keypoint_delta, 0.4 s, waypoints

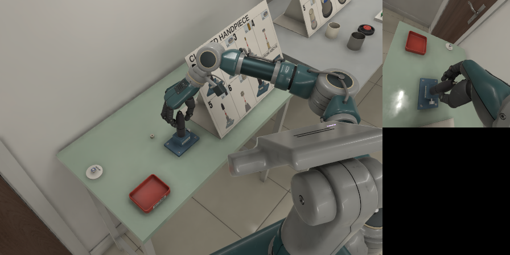R -51 749 651, 1 100 0, -93 1 -36, 26, tips 14 27 124, 24 68 126, 6 68 125, -10 43 56, -22 41 51. Base. Camera 864, -2 77 64, 100 3 0

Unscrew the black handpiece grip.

R502500498505500465491499535t501496500i499504500m500502500r500497508l501497505 B501499500
